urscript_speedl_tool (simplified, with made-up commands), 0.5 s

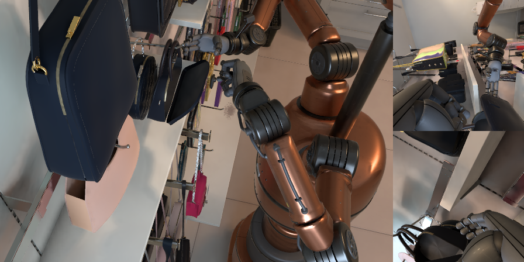R 43 894 884, -26 -41 -88, -96 -1 29, 68, tips 13 -1 104, 18 80 105, 3 80 105, -10 80 102. L 79 804 706, -65 60 47, -32 34 -88, 0, tips 18 -37 68, 15 -38 104, 5 -37 62, -9 -34 55. Camera 2023, 3 82 57, 100 -3 0

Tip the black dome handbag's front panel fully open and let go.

right: speedl(in_tool([0.000, 0.000, 0.000, 0.00, 0.00, 0.00]), a=5)
right: rq_move(38)
right: set_thumb([0.000, 0.000, 0.000])
right: set_index([0.000, 0.000, 0.000])
right: set_middle([0.000, 0.000, 0.000])
right: set_ring([0.000, 0.000, 0.000])
left: speedl(in_tool([0.041, 0.039, -0.089, 0.00, 0.00, 0.00]), a=5)
left: rq_move(255)
left: set_thumb([0.000, 0.000, 0.000])
left: set_index([0.000, 0.000, 0.000])
left: set_middle([0.000, 0.000, 0.000])
left: set_ring([0.000, 0.000, 0.000])
